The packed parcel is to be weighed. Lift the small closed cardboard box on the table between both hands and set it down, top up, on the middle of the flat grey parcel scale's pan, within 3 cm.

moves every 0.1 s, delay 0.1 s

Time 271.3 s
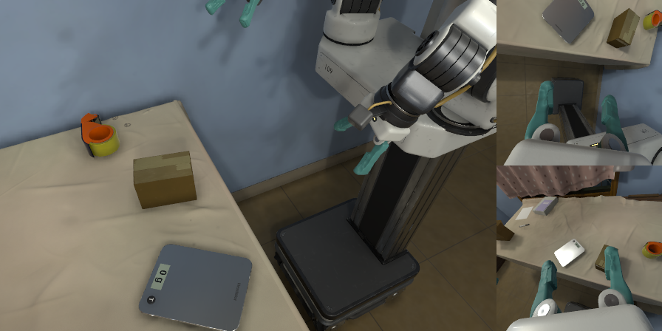C546 R486579425445550433423500564072e554542526 L539607363458590512474475593072e611519400

hold
R501502500e500502500 L501502500
R501508500e500509500 L501508500e500509500
R500517500e500516500 L500517500e500517500
R500523499e501520498 L500524500e498521499
R500526499e501520497 L500527500e497522498
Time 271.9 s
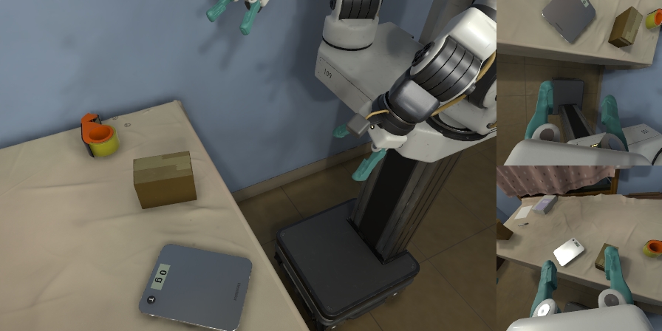C546 R486584425445550433423500564072e554545526 L539613363458590512474475593072e611522400

R501525500e501520498 L501525499e498522498
R501522500e500521500 L501521500e500521500
R501520500e500521500 L501520500e501521500
R500518500e499522501 L500518500e501522501
R500513500e498525503 L500513500e504521503
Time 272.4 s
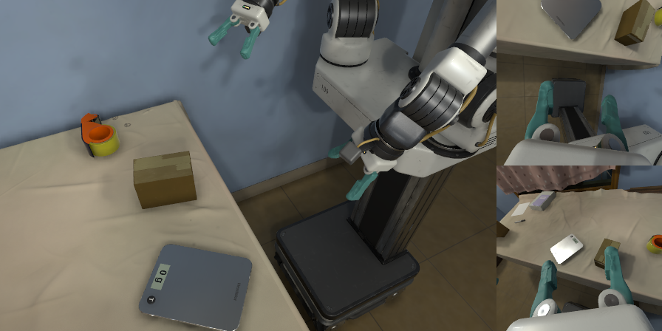C546 R486597425445550433423500564072e555556525 L539625363458590513474475593072e610534399

hold
hold
hold
hold
hold
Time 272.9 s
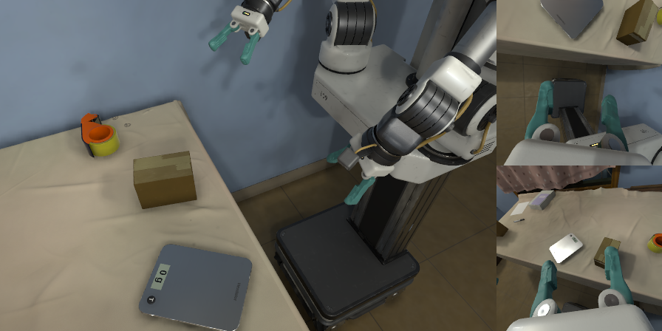C546 R486599425445550433423500564072e554562526 L539627363458590512474475593072e612539400

R497504502502498502500 L494502503503497500493
R493510506504495504500 L486504507505494500500
R486519511507492506500 L472509513509491501500
R480528515509490507500 L461513519511489501500
R476533516509490508500 L456516522512488501500
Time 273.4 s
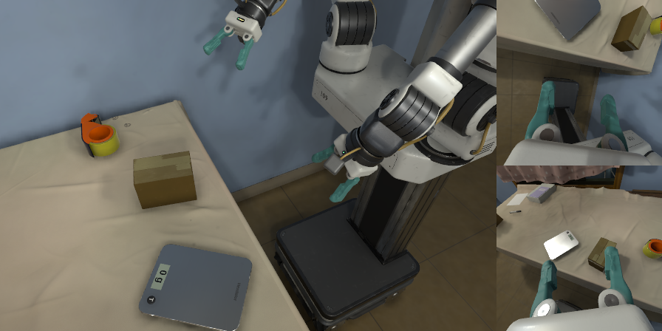C546 R482605428447551432418490557072e551565528 L531630367457589517465466587065e606538397

R476534516509490508500 L455516523512487501500
R478534515510489508500 L455517522513487502500
R479535514510489508500 L455517522513487502500
R479536513510489509500 L456518522513487502500
R479536512510490509500 L457518521513486502500
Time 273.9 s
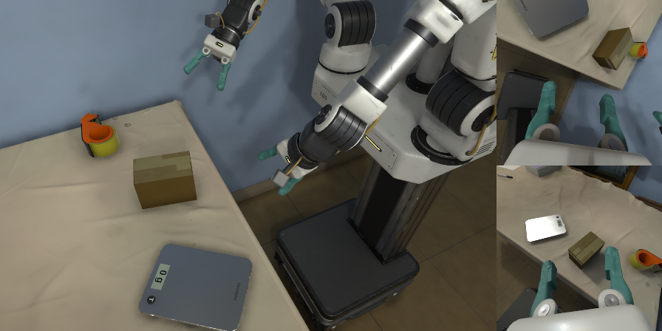C546 R469624436453555431412470536072e540579533 L507640379451583526448448568065e585540388

R480537510510490509500 L457518521512486501500
R481538509510489508500 L457519521512487501500
R482539507510489508500 L457521521513487502500
R483538505510490509500 L458522520513487502500
R485539503510490509500 L459523519512487502500
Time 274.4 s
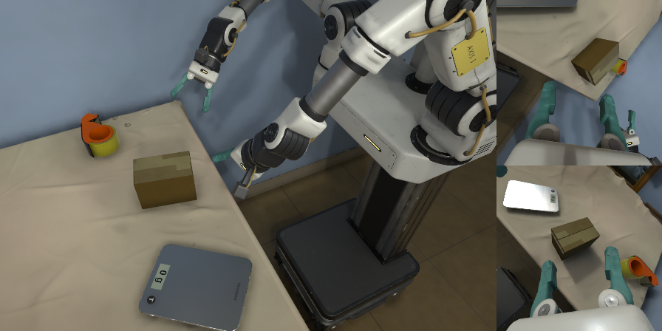C546 R458644440458560432413452512072e530594534 L484651390443576531435435540065e565549383

R486538501510489508500 L461524518512487502500
R488533500510489508500 L467522514513486502500
R491526499510490508500 L474518511512487501500
R495517499507493507500 L484512507509490501500
R498509499505495505500 L492507503506493501500
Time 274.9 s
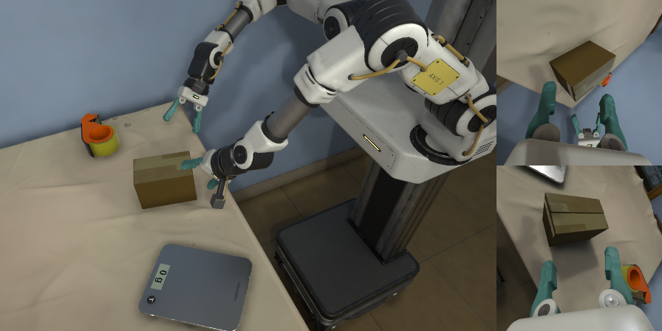C546 R452662440462565435421440487072e522604530 L466663398435569533430429510065e549564379

R500503499 L497502500
R501500500
L501499500500500501500
hold
hold
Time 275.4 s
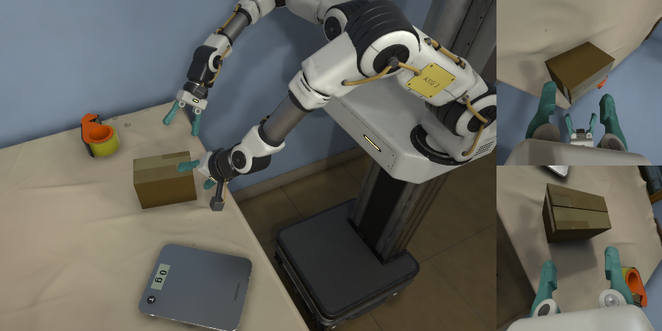C546 R451664440462566436423438482072e521604529 L464664399433566533431428505065e547567380

hold
hold
R502498499
L502498500
R502498499
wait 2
L501499499
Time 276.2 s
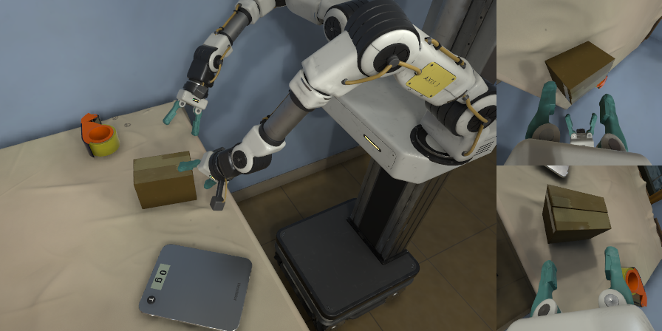C546 R451664440462566436423438483072e521604529 L465664399433566533431428505065e547566380

R500503499 L499502498501499500500
R497509498 L496508497502498500500
R491520495 L489518496504497500500
R485533489 L480530494505495501500
R484539482 L474536495506493501500
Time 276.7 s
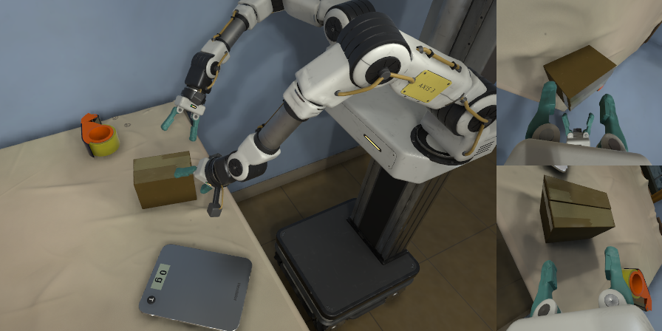C546 R448670439462566436423438483072e519607528 L461669397432565533431428499065e544571379

R486535475500501500500 L473536499507493501500
R491525475 L478527503506494501500e486537504
R497514480 L487516505504496500500
R500505486 L493507507502497500500
R502500490 L497501508
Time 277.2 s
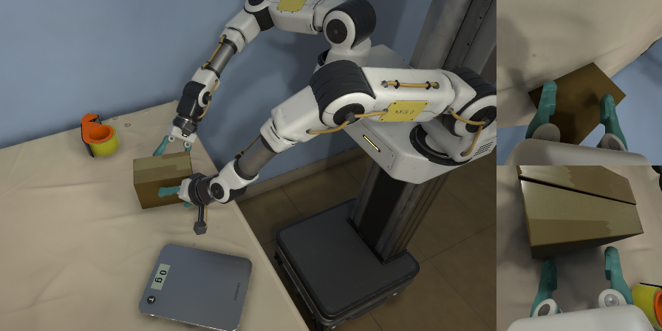C546 R443684428462566436423439483072e509616516 L449684398429562533432428486065e536590378

R502499492 L499500507
R502499493 L499499506
R502498494 L500498505
R502497494 L500497505
R503493495 L500493505
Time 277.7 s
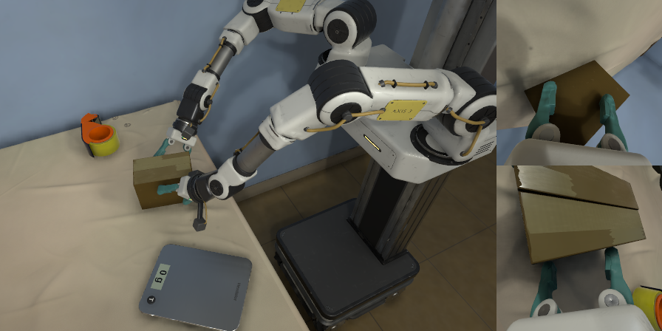C546 R443684426461567436423439483072e507616514 L449684400428562531432428485065e536591380

R503487495 L501487506
R503481495 L501481505
R504476493 L501476504
R504477492 L501477502
R504483491 L502483502
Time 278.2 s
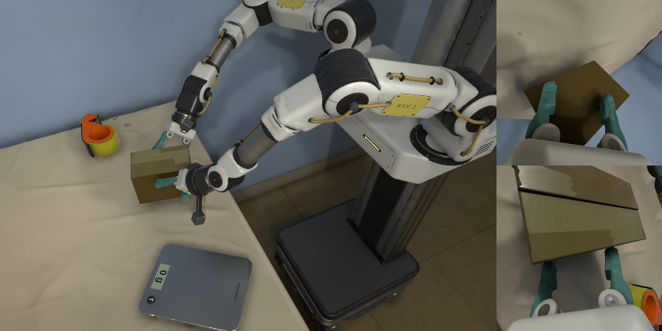C546 R443676425461567437423439483072e508612516 L449676400428562531432428485065e537585380

R504490492e500501500 L502489502
Re499504498
R503497494
L500498505501501501500
hold
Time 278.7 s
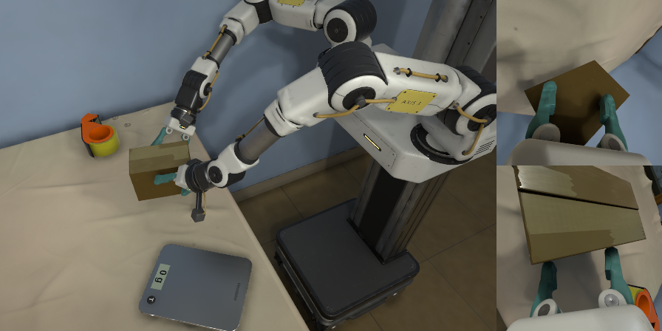C546 R443673424461567437423439483072e508610516 L449673399428562531432428485065e539582378

hold
R505498491 L503498502
R507497486 L505497496
R511496477 L508496487
R514495469 L511496479
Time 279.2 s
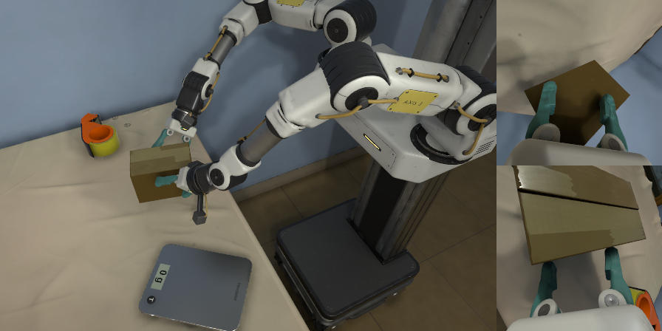C546 R445673422461567437423439483072e507610515 L450672396428562531432428485065e539581377

R517495461 L515496472e508495486
R520496457 L517496467e509495485
R521496455 L518496466e510495484
R521496455 L518497465e509496483
R521497455 L518498465
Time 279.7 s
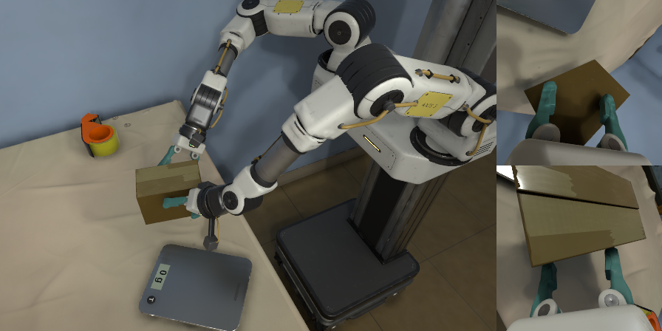C546 R452672404461567437423439483072e503616508 L458671378428562531432428485065e544578369

R521498454e490517469 L518499465
R521498455 L517500465
R522499455 L517500465
R521499456 L517501466
R521500456e496513463 L518502466
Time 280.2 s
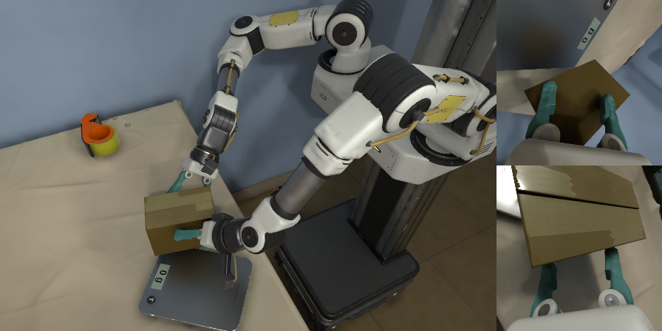C546 R462672383461567437423439483072e498623493 L468671357428562531432428485065e549577361

R521502455e498512461 L517503466
R521503457e499509460 L517505467
R520505459e501508462 L516507469
R518507463 L514508473
R515507471 L510509481e506515485
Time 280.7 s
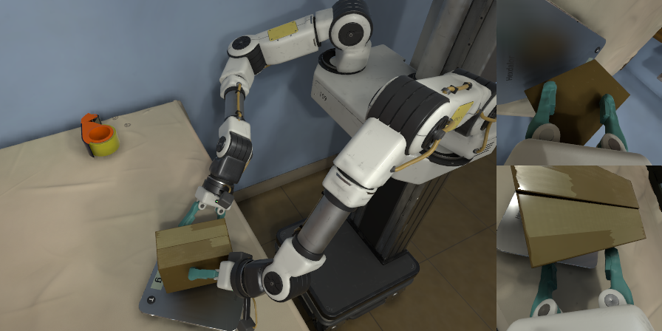C546 R471675363461567437423439483072e497628475 L477674337428562531432428485065e553580353

R512508478 L507510488e506514487
R508507486 L504509496
R505506491 L502507502
R504505495 L500506505
R503504496 L499505506
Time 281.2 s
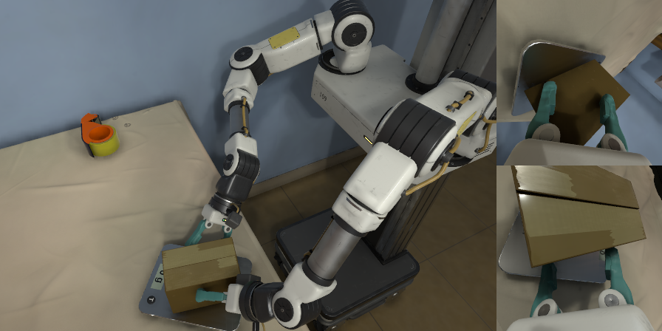C546 R474679356461567437423439483072e499631466 L480678330428562531432428485065e555586348

L499503507
hold
hold
R502500501 L500500503
R501500506 L501500498e502505496
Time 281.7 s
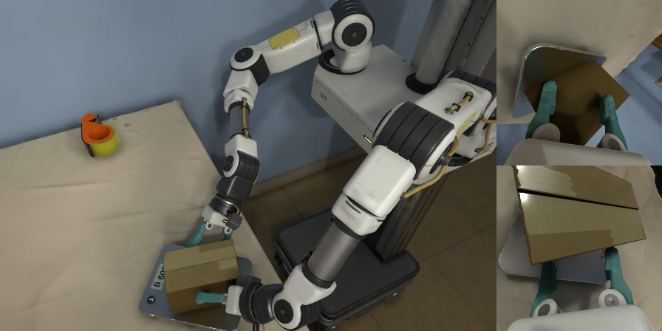C546 R474680355461567436423439483072e499631466 L480679330428562531432428485065e555587348

R499498512 L504498492e506505492
R500494517 L509494486500500500507e508501492
R510482523 L519481485e516488491
R520469527 L530468486e524473492
R528461525 L537461492e528464497
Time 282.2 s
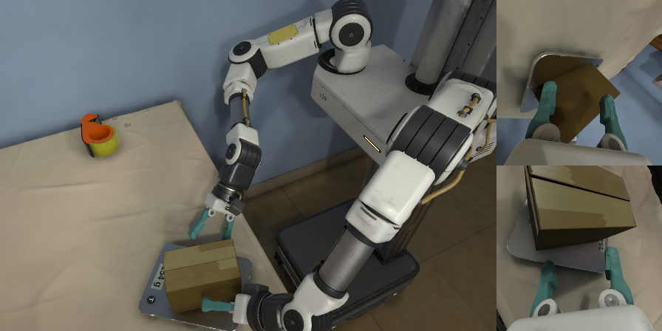C546 R476675363461566436423439483072e498630473 L485675324428561532432428485065e559586344

R532461520 L537460499e530463501
R531464515 L534463502e528466504
R528469512 L530468503
R520478508 L521478503
R513486505 L514486502e511490503
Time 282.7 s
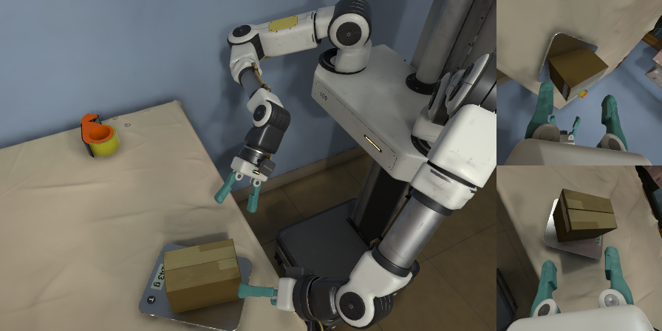C546 R491657372461566436423438483072e497625483 L502657323428561532432428485072e574567345

R506493503 L507493502
hold
R501498501
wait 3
L500499502
R500500502
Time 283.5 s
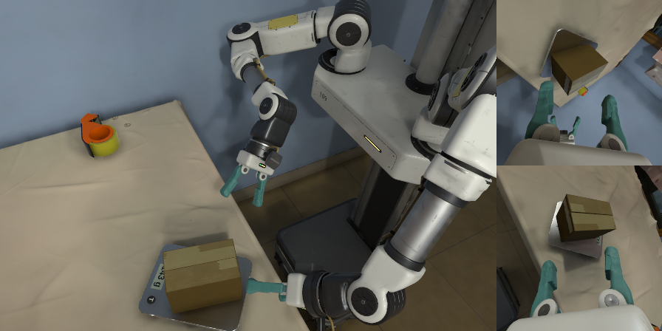C546 R493655373461566436423439483072e496623483 L504655324428561532432428485072e577564346

hold
hold
R501499501
hold
hold
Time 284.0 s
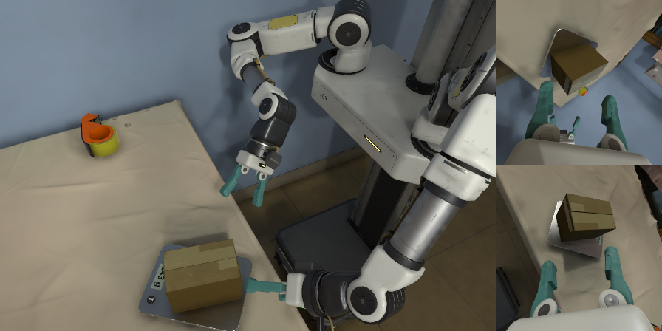C546 R493655373461566436423439483072e496623483 L504655324428561532432428485072e577564347

hold
hold
hold
hold
hold
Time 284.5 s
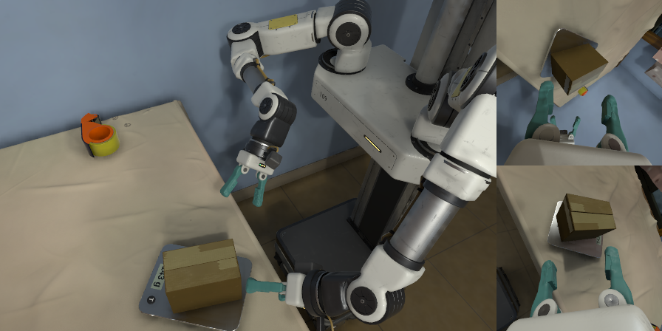C546 R493655373461566436423439483072e496623483 L504655324428561532432428485072e577564347

done
